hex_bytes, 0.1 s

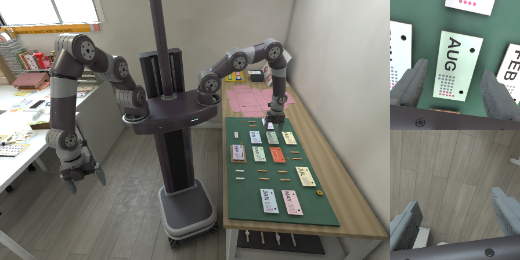R -425 587 477, 0 100 0, 94 0 33, 94. L 431 755 982, 0 100 0, 99 0 -10, 72. Base. Camera 1621, -3 59 80, 100 5 0

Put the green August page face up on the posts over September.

8008008008008008000007EA8078318008008003B1800800800
